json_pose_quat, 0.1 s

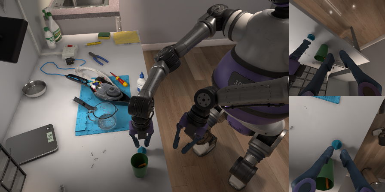R 639 -101 66, 0 1 -100, -84 54 0, 20. L 576 43 149, 42 -2 -91, -36 92 -19, 17. Camera 934 297 800, -45 -57 -69, -78 62 -1
{"right": {"position": [0.639, -0.101, 0.066], "rotation": [0.001, -0.482, 0.876, 0.003], "gripper": 0.020}, "left": {"position": [0.576, 0.043, 0.149], "rotation": [0.208, -0.197, 0.956, -0.054], "gripper": 0.017}}

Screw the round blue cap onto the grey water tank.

{"right": {"position": [0.639, -0.101, 0.054], "rotation": [0.002, -0.476, 0.879, 0.001]}}
